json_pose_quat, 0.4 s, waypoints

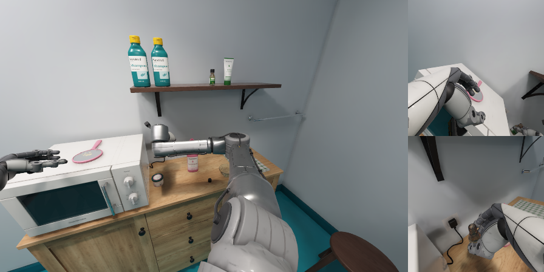R 632 -643 1044, 65 -13 -75, -19 -98 0, 26, tips 15 29 134, 25 71 135, 6 72 135, -11 47 60. L 694 -227 1173, -8 -95 -31, -100 9 0, 48, tips 13 -19 134, 26 -83 136, 6 -83 135, -11 -44 72. Camera 95 -87 1425, 39 -83 -41, -91 -43 0
{"right": {"position": [0.632, -0.643, 1.044], "rotation": [0.036, 0.932, -0.089, 0.351], "gripper": 0.026, "thumb": [0.015, 0.029, 0.134], "index": [0.025, 0.071, 0.135], "middle": [0.006, 0.072, 0.135], "ring": [-0.011, 0.047, 0.060]}, "left": {"position": [0.694, -0.227, 1.173], "rotation": [0.434, 0.547, -0.596, 0.397], "gripper": 0.048, "thumb": [0.013, -0.019, 0.134], "index": [0.026, -0.083, 0.136], "middle": [0.006, -0.083, 0.135], "ring": [-0.011, -0.044, 0.072]}}

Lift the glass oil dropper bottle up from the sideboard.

{"right": {"position": [0.625, -0.580, 1.104], "rotation": [0.003, 0.936, -0.009, 0.351], "gripper": 0.011, "thumb": [0.014, 0.033, 0.133], "index": [0.025, 0.070, 0.135], "middle": [0.006, 0.068, 0.134], "ring": [-0.011, 0.046, 0.063]}, "left": {"position": [0.694, -0.227, 1.174], "rotation": [0.433, 0.548, -0.596, 0.397]}}
